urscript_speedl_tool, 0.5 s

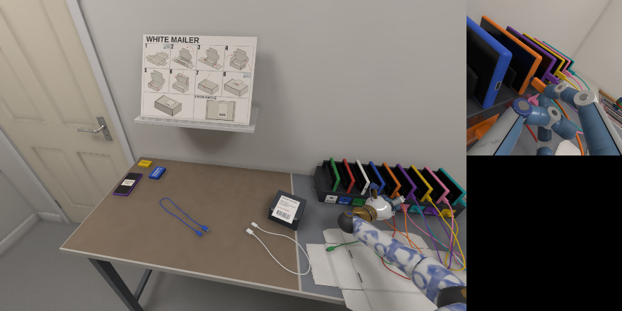R 630 614 548, 91 -1 41, 41 2 -91, 13, tips 0 28 101, 7 4 144, -7 5 144. Base. Camera 722, 0 60 80, 100 0 0

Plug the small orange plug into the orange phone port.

speedl(in_tool([0.002, -0.008, 0.003, 0.00, 0.00, 0.00]), a=5)
rq_move(255)
set_thumb([0.000, 0.000, 0.000])
set_index([0.000, 0.000, 0.000])
set_middle([0.000, 0.000, 0.000])
set_base([0.000, 0.000, 0.000])
